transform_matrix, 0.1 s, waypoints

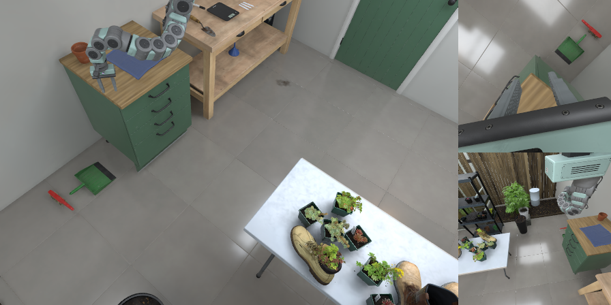R 278 451 1082, -1 0 -100, 60 80 0, 50. Base. Camera -885 1018 2268, 30 -47 -83, -78 -63 7
matrix: -0.800 0.599 -0.012 0.278 0.599 0.801 0.004 0.451 0.012 -0.004 -1.000 1.082; gripper: 0.050
base: 0.000 0.000 0.000

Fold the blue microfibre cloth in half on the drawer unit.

matrix: -0.552 0.834 -0.003 0.320 0.834 0.552 0.001 0.350 0.002 -0.002 -1.000 1.050
